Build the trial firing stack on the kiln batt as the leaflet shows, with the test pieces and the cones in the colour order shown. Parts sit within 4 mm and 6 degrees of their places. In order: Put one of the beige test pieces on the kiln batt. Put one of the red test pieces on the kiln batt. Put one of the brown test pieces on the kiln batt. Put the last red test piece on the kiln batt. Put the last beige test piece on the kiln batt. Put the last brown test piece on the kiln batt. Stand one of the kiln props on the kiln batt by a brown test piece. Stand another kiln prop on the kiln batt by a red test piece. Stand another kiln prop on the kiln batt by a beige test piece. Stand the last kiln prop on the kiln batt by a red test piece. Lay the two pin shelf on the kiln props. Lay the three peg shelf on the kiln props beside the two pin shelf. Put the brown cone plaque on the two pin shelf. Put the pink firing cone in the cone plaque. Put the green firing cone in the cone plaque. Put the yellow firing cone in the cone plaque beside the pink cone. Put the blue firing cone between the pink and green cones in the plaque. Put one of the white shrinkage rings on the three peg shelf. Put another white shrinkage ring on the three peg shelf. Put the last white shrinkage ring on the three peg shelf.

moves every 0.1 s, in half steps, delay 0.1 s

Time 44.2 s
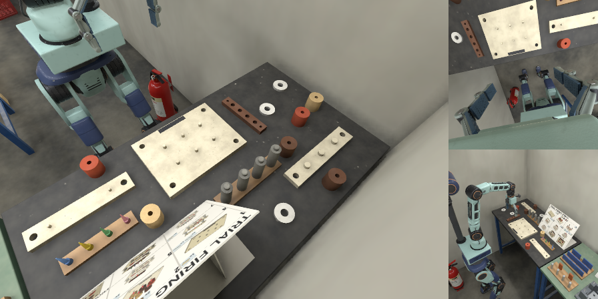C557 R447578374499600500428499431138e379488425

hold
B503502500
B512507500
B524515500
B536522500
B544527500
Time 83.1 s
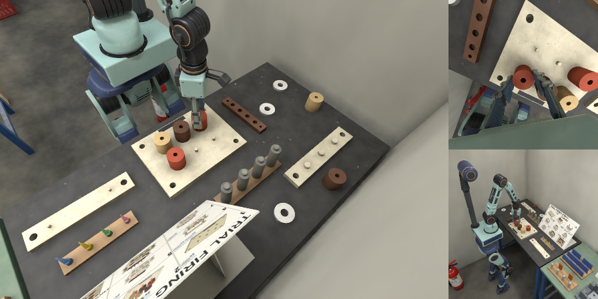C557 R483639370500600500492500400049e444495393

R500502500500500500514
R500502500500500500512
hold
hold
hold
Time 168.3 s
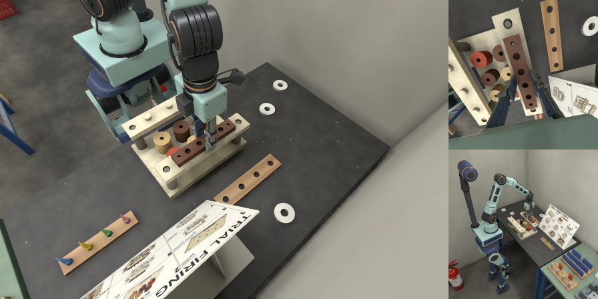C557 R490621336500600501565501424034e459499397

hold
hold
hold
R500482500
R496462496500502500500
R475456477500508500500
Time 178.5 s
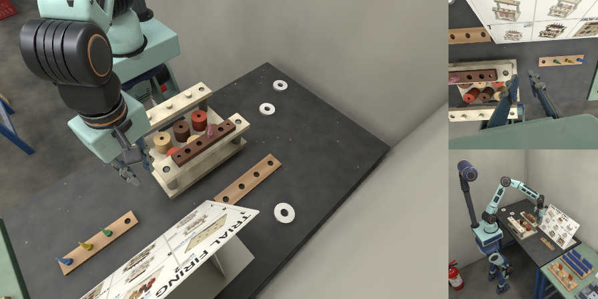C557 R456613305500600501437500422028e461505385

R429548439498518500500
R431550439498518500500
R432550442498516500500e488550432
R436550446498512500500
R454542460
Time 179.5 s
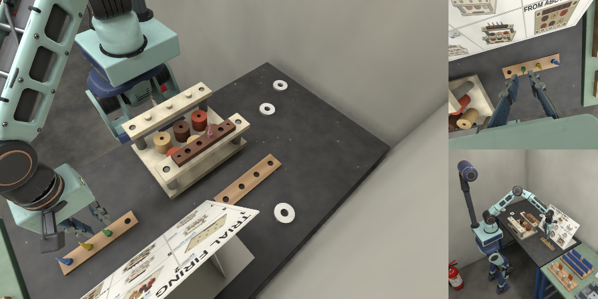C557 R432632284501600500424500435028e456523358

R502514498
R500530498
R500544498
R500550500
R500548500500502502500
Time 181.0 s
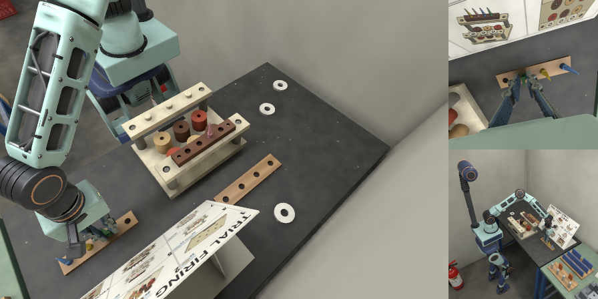C557 R432648284499600500424500435013e456530353

hold
hold
hold
hold
R502480500e505494507
R505456505e508480519
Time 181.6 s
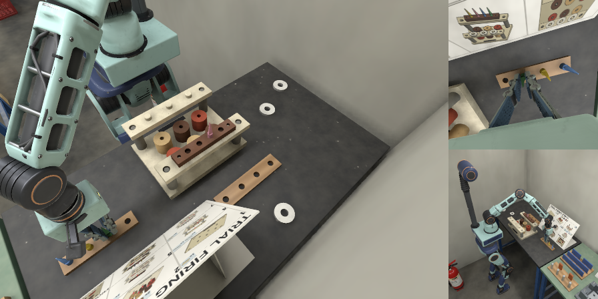C557 R432648284500600500424500435012e456530353

R526436521e516460538
R545428542e525446557
R562428554
R569434561
R571440563
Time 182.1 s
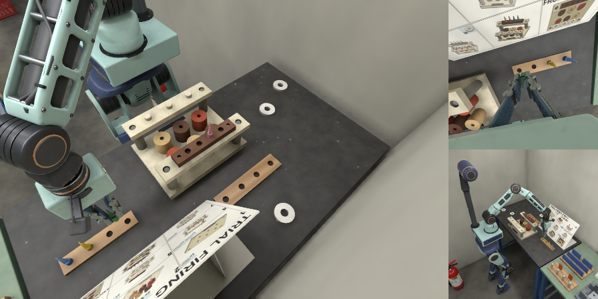C557 R441632292500600499424499435012e461519365

R575444565
R577444567e515460578
R575446565e511464578
R575448565e503466575
R575452565502500498500e498468572
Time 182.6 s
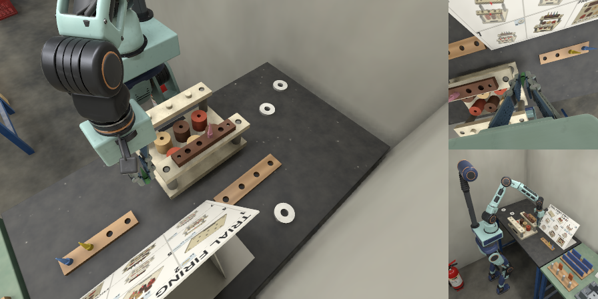C557 R460616309499600499424499435012e465506387

R577464567
R575478565
R555504549
R529526526
R511524507
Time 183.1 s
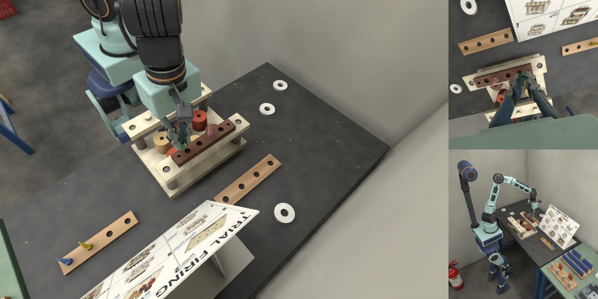C557 R479609326499600500424499435012e465500403

hold
hold
hold
R500502500
R500504498502500498500
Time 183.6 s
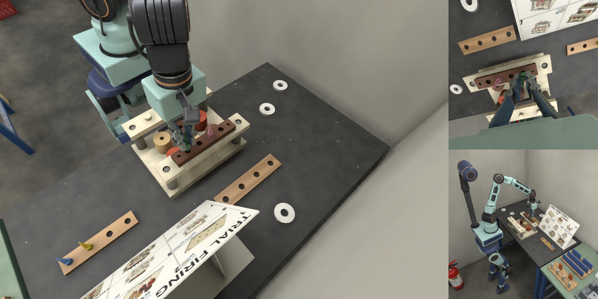C557 R480612327500600500424500435012e466500403

R500508496504500496500
R498510496
R500510500
R500510502
R500510502
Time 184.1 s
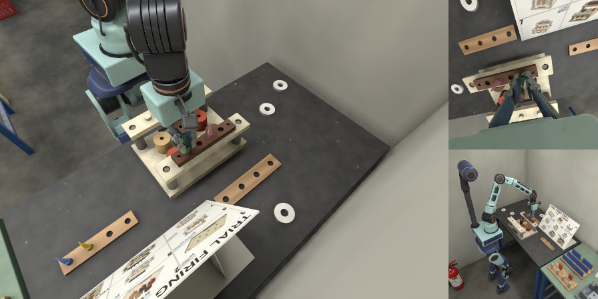C557 R480614327502600502424503435012e466501400

R500510500
R500510500
R500510500
R500510500
hold
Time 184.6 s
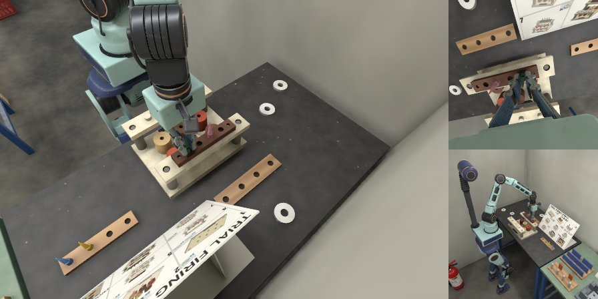C557 R480617327501600502424503435012e467502400

hold
R500502500500500500514
R500502500500500500512
hold
hold
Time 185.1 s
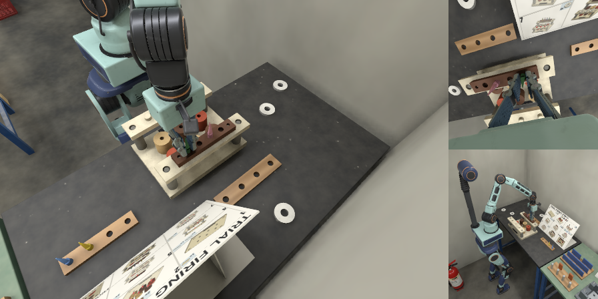C557 R480617327501600502424503435020e467502399

hold
hold
R500480500
R500456500
R496426498500504500500e477482523
R489410491500508500500e473480521
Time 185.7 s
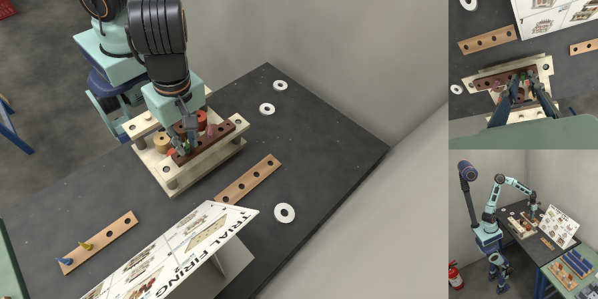C557 R480613327502600502424503435025e465501401

R467418472500516500500e477488503
R441446451500526502503
R427488437500532502500
R423522433500534500500
R423544433500536500500
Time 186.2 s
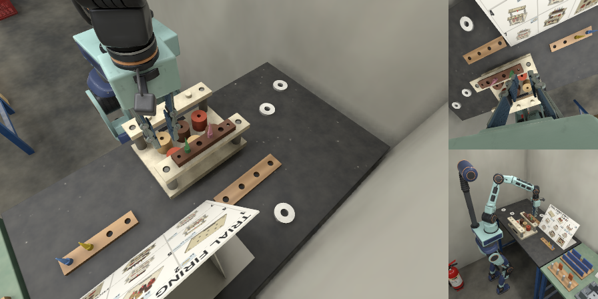C557 R469597318502600501413502450028e461499399

R423550433500536502500e523540428
R425554435498536502500e519544428
R425554435498536502500e509546427
R425554437498536502500e499548425
R425554437498536502500e493552425
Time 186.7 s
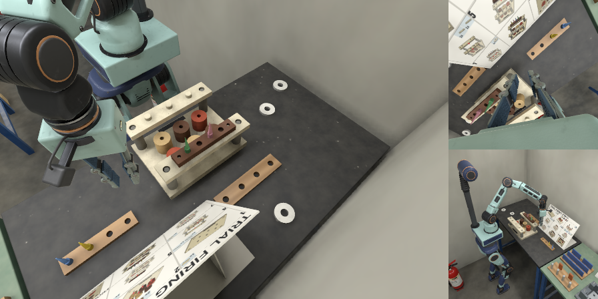C557 R449610300501600501402501481028e465510379

R427554437498536502500e487554426
R429554439498534500500e480556429
R431554439498530500500
R434556442498526502500
R453548458496516502500
